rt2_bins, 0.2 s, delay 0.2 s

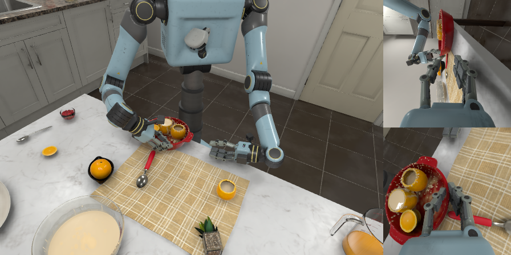R 398 -218 806, 2 68 -73, 95 -24 -19, 5. L 449 -50 809, -55 -81 -18, 11 14 -98, 32. Camera 1028 -346 1454, -72 25 -65, 27 96 7

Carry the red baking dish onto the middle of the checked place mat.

0 136 135 128 128 128 128 255 128 128 128 128 128 128 177
